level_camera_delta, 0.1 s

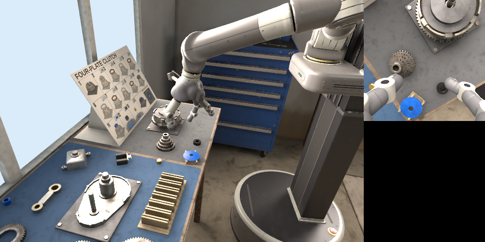R 15 468 802, -13 98 13, 77 2 64, 68, tips 0 -47 176, 30 124 157, 0 44 178, -30 124 157. Camera 570, 2 51 86, 100 -4 0

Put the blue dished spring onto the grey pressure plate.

R514506466496517497500t500501500i500500500m500500500r500500500
